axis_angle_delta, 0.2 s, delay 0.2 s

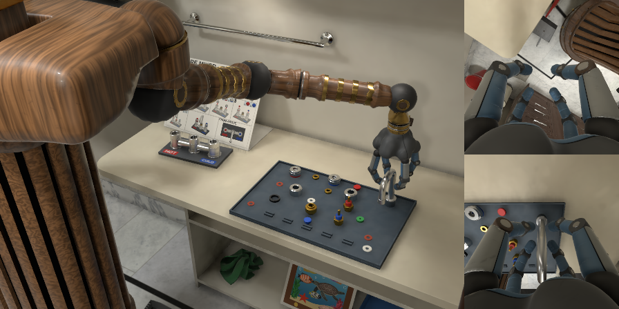R 665 -656 115, 6 -1 -100, -82 -58 -4, 44, tips 0 -31 179, 32 0 179, 0 32 179, -32 0 179. L 436 299 276, 0 0 -100, -26 -96 0, 60, tips 0 40 179, 39 0 179, 0 -40 179, -40 0 179. Base. Camera -692 -786 1067, 75 37 -54, 40 -91 -6

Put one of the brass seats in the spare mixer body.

right gripper: 2.8; thumb: 0.0 0.8 0.0; index: -0.9 0.0 0.0; middle: 0.0 -0.9 0.0; ring: 0.9 0.0 0.0
left gripper: 6.0; index: 0.0 0.0 0.0; middle: 0.0 0.0 0.0; ring: 0.0 0.0 0.0
base: 0.0 0.0 0.0
